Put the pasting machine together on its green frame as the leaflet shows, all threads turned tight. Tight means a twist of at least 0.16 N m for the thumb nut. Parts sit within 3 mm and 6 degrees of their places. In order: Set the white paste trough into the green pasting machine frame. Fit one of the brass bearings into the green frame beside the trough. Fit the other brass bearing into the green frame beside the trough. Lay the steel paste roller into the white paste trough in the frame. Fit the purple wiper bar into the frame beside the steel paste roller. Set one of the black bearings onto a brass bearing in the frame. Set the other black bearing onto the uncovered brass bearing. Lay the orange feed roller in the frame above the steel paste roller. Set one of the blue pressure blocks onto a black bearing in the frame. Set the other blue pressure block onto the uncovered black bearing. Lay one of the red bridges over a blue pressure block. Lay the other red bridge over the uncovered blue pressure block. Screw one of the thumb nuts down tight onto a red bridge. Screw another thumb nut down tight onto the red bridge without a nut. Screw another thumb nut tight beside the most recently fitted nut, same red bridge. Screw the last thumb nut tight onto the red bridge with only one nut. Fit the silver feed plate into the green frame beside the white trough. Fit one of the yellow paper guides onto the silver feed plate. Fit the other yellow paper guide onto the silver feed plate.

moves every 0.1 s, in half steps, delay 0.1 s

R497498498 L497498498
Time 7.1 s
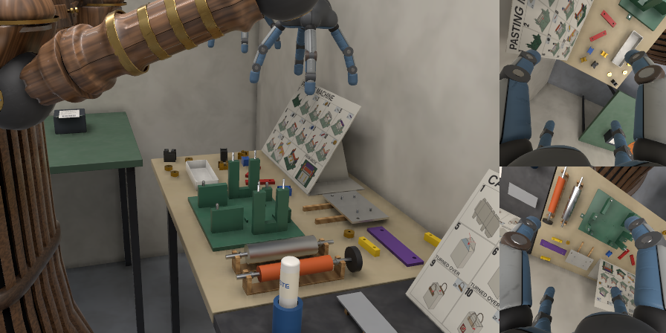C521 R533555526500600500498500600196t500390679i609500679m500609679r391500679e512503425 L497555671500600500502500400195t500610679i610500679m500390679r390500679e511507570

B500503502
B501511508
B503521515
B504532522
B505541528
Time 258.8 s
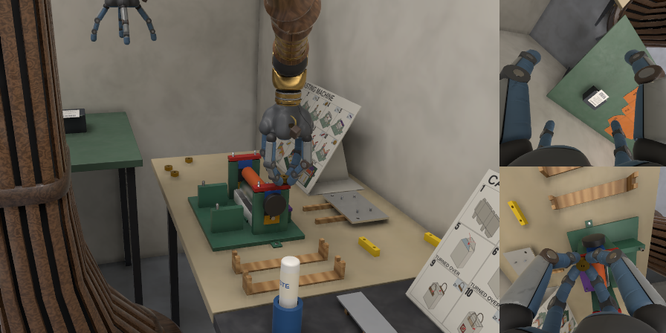C521 R525616528500600500423500563021t500480679i520500678m499520679r480500679e507498436 L383559732500600500531500405195t500610679i610500679m500390679r390500679e475470691

R497500497500604500500
R497500497500604500500
R497500497499604498500
R497498497499604498500
R497500497500604500500
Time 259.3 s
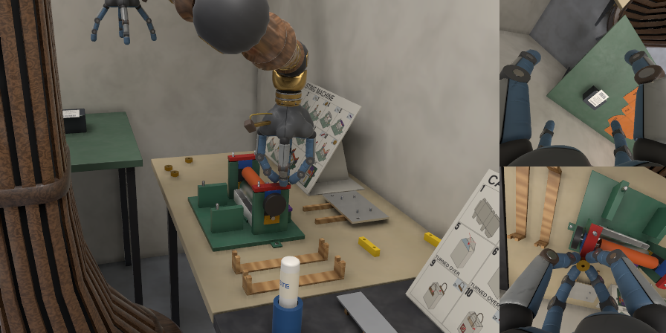C521 R525616527500600500523500597021t500480678i521501678m499521679r480501679e493518431 L383559732500600500531500405195t500610679i610500679m500390679r390500679e475470691

R497500497500600500500e453566510
R497498497500592500500
R497500497500584500500t500509495m499484491e467548513
R497498497500586500500e471546515
R497498497499596498500
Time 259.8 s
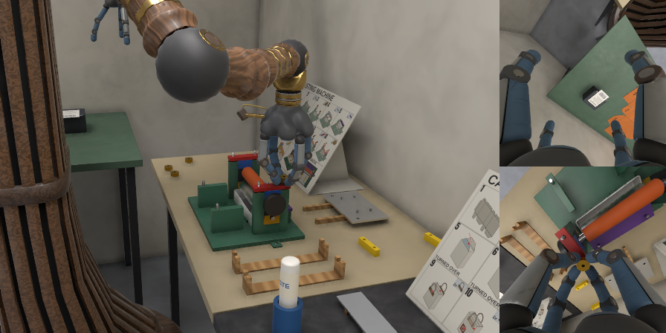C521 R525616527500600501588500547021t500480678i521500679m500520679r480501678e480536433 L383559732500600500531500405195t500610679i610500679m500390679r390500679e475470691

R497498497499602498500e450570531
R497498497500604500500m499484491r512499493
R497498497500604500500
R497498497499604498500e446570553
R497498497497604500500
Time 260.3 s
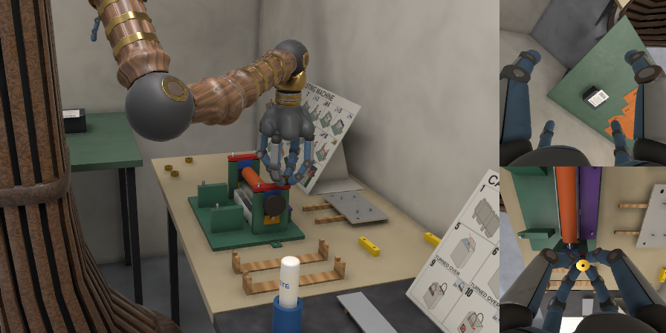C521 R525616527500600501585500447021t500480679i521500679m500520678r481500678e465555442 L383559732500600500531500405195t500610679i610500679m500390679r390500679e475470691

R497498497500604500500t500511494m498485492r511499494
R497498497499604498500e447562573
R497498497497604500500t500510495i487501494m498486493r510499495
R497498497497604500500t500505498i494501497m499494497r505500498
R497498497499602498500t500500499i501500500m501500500r500501500e455546588
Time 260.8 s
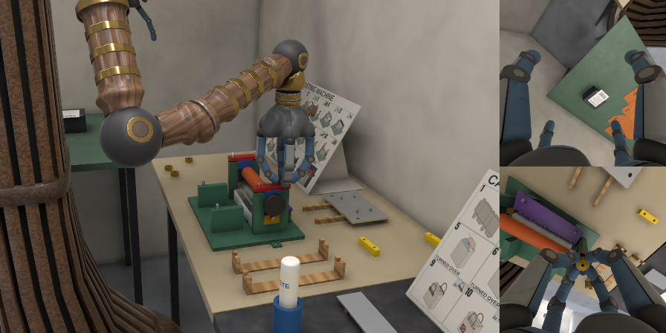C521 R525616527500600501510501401021t500479679i521499679m500519678r480500678e449573461 L383559732500600500531500405195t500610679i610500679m500390679r390500679e475470691

R497500497499572498500t500499500m501501500r499501500
R497500497497528500500t500499499i502500500m500502500r499500499
Rt500499500i502500500m500503500r498500499
R500500497500500500500t500497500i504500500m500504500r496500500
Rt500496500i504501500m500505500r495500500
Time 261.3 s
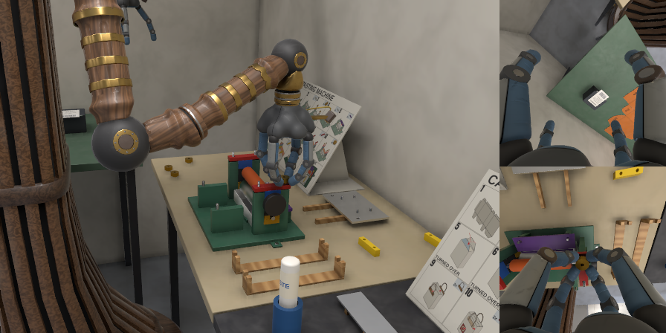C521 R524616527500600500450500414026t500476679i524499679m500522679r478500678e442580474 L383560732500600500531500405195t500610679i610500679m500390679r390500679e475470691

Rt500496499m500505500
R497498500500496500500t500498500
R499498498500466500500r498500501
R497500497500424500500e540466430
R497500497500402500500t500501500
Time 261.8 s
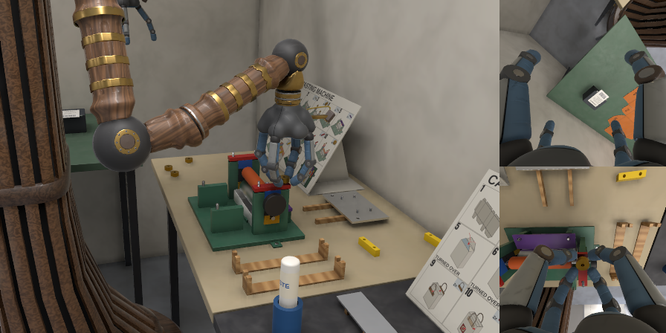C521 R525616527500600500459500409036t500472679i527500679m500527679r473500678e443579471 L383560732500600500531500405195t500610679i610500679m500390679r390500679e475470691

R500500497502396499500
R500498497503394500500e560438420
R499498498501394502500
R499498498501396502500
R497500500501396502500e563428442
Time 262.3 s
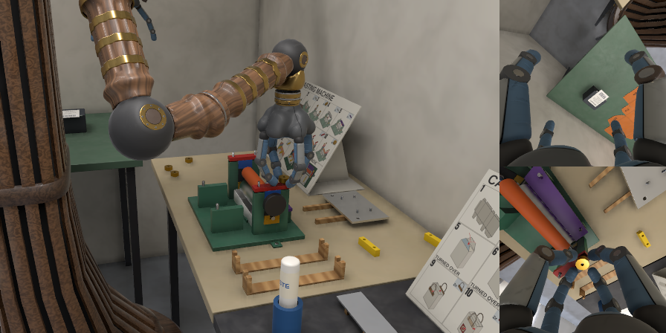C521 R525616527501600499554499416036t500473679i528500679m500528679r472500679e458563449 L383559732500600500531500405195t500610679i610500679m500390679r390500679e475470691

R499498498501396502500
R499498498501396502500
R499498498503396500500
R499498498503396500500e561422470
R499498498501396502500
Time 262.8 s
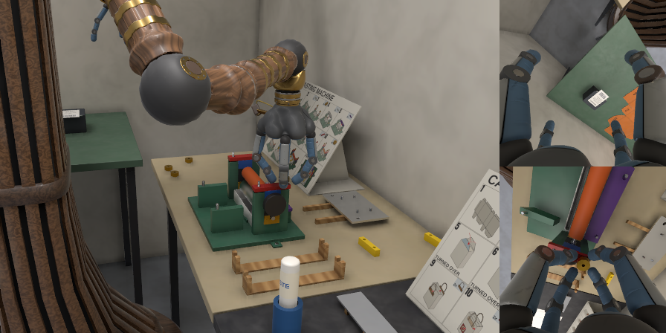C521 R525616527501600499600499491036t500473679i528500679m500528679r472500679e475543435 L383559732500600500531500405195t500610679i610500679m500390679r390500679e475470691

R499498498501396502500
R499498498500396500500
R497498500500396500500e558422499
R497498500500396500500
R499498498500396500500
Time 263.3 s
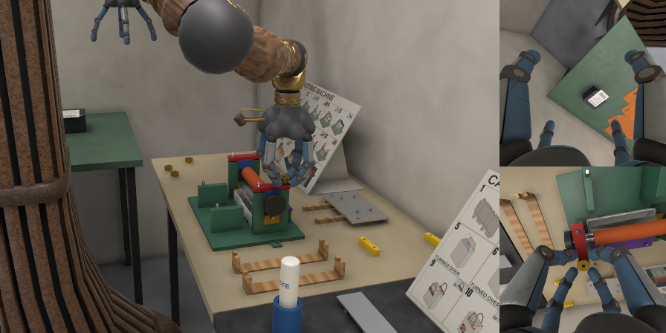C521 R524616527501600500552500586036t500473679i528500679m500528679r472500679e491521431 L383559732500600500531500405195t500610679i610500679m500390679r390500679e475470691

R499498498501396502500
R499498498501396502500
R499498498500396500500
R497498500500396500500e549430529
R497498500500396500500
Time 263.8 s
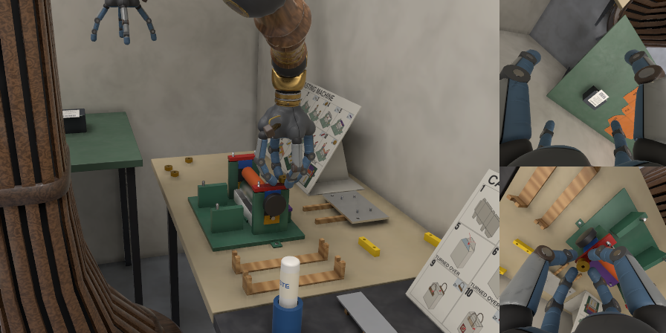C521 R525616527501600500454500589036t500473679i528500679m500528679r472500679e504502434 L383559732500600500531500405195t500610679i610500679m500390679r390500679e475470691

R499498498500398500500
R499498498500398500500
R499498498500396500500t500501500i498500500r502500500
R497498500500396500500t500505500i495500500m500496500r506500500
R497498500500396500500t500505500i495500500e536440551
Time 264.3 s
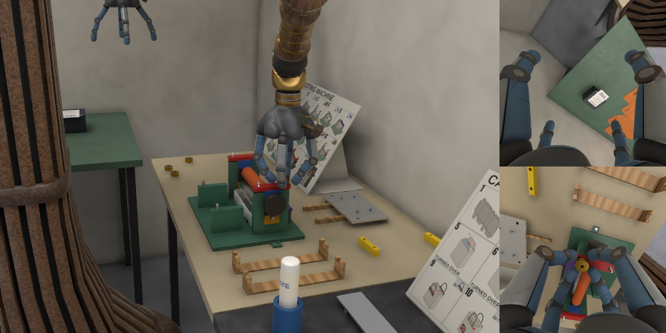C521 R525616527500600500400500509036t500473679i527500679m500528679r473500679e515484443 L383559732500600500531500405195t500610679i610500679m500390679r390500679e475470691

R497498500500396500500t500505500i494500500m500495501r506500500
R499498498500398500500i494500500m500495500
R499498498500428500500t500500499i494500500m500495500r501500499
R499498498500472500500i499500499m500494499e502502506
R499500498500522500500t500504498i495500497m500496498r507501497e484540466
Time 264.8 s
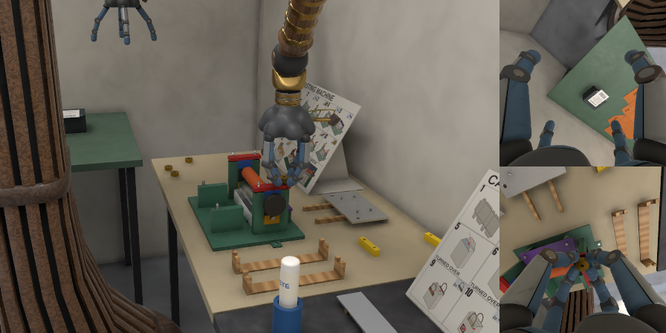C521 R525616527500600500432500427025t500478679i521500680m500522679r478499680e523469455 L383560732500600500531500405195t500610679i610500679m500390679r390500679e475470691

R500500497500564500500t500508497i489499494m500491495r512501495
R500500497500586500500t500510496i486500493m499488493r515500493
R499500498500596500500t500510496i485501492m499486492r516499492
R499498498500600500500i484501492m499485492r518498491
R499498498500600500500t500510495
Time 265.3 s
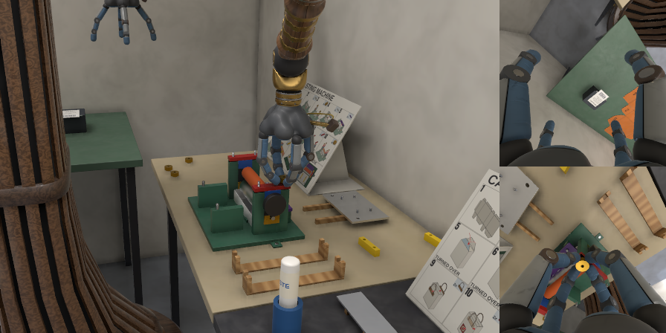C521 R525616527500600500403500476021t500480678i519500679m501520679r479501679e517482445 L383559732500600500531500405195t500610679i610500679m500390679r390500679e475470691

R499498498500600500500
R499500498500600500500i484501491m498485492
R499500498499600498500
R499498498499600498500
R499498498500600500500
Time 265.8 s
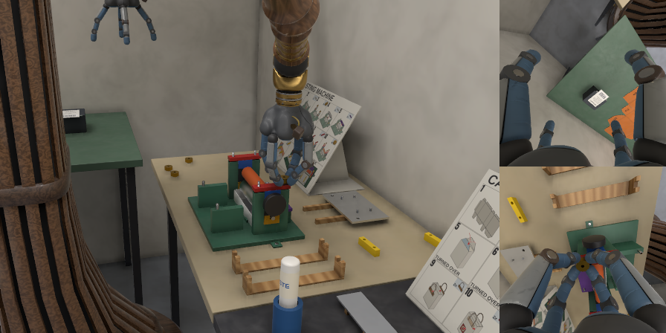C521 R525616527500600500426500567021t500480678i519501679m501521679r479501679e506499436 L383559732500600500531500405195t500610679i610500679m500390679r390500679e475470691

R500500497500600500500
R500498497499600498500
R500498497499600498500
R500498497500600500500
R500498497500600500500
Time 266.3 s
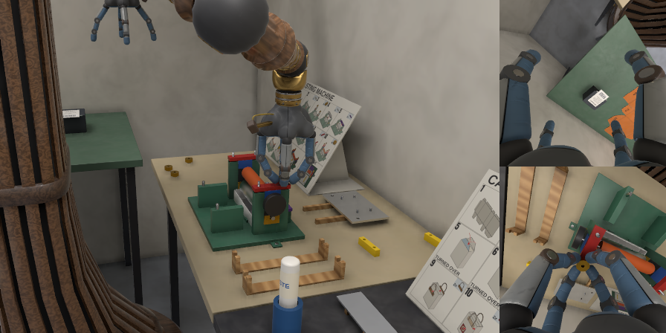C521 R525616527500600500514500599021t500481678i520501679m501521679r480501679e493519431 L383559732500600500531500405195t500610679i610500679m500390679r390500679e475470691

R500498497499600498500e457566509
R500498497499600498500i484502491
R500498497499596498500e464552513
R500498497499588498500e472542514
R500498497499582498500
